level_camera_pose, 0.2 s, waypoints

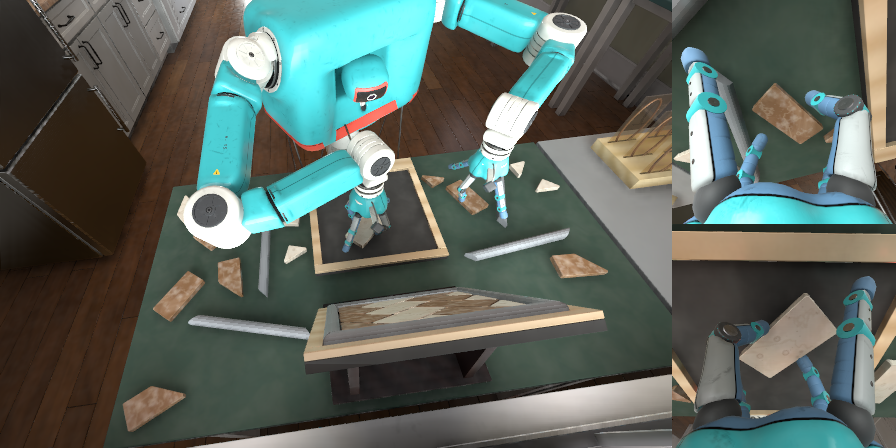R 44 588 424, 0 100 -1, -80 1 61, 48, tips 0 -30 123, 85 0 117, 0 31 123, -89 0 115. L 316 572 504, 0 100 0, -89 0 -45, 63, tips 0 39 123, 90 0 114, 0 -38 123, -92 0 112. Base. Camera 629, -4 81 59, 100 5 0
R511647356500600499420501561048t500500500i500500500m500500500r500500500 L579643376500600500411500455063t500500500i500500500m500500500r500500500 B500500500

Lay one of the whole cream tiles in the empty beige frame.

R511650356500600499420501561034t500505498i503500497m500493498r499500500 L579643383500600500411500454064t500499499i504500496m500499500r497500496 B500500501
